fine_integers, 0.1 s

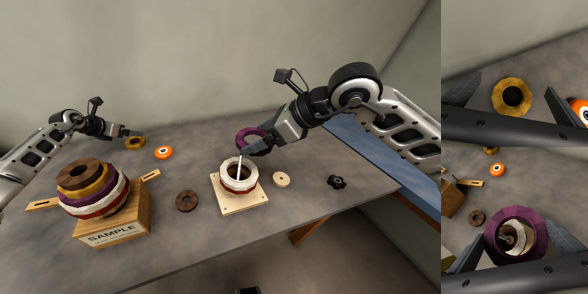R 421 -132 204, 39 52 -76, 80 -60 1, 98. L 675 317 72, 66 -33 -68, -45 -89 0, 105. Base. Head -6 43. Camera 122 -9 461, 73 -8 -68, -10 -99 0
42096,-13185,20433,-24054,-12107,-8874,9778,67488,31719,7173,26453,-6298,11623,10524,0,0,0,-1052,7502

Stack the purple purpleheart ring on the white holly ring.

40381,-10192,20227,-23343,-12932,-8584,8498,67484,31717,7186,26450,-6299,11623,10524,-16,-1,0,-1056,7503
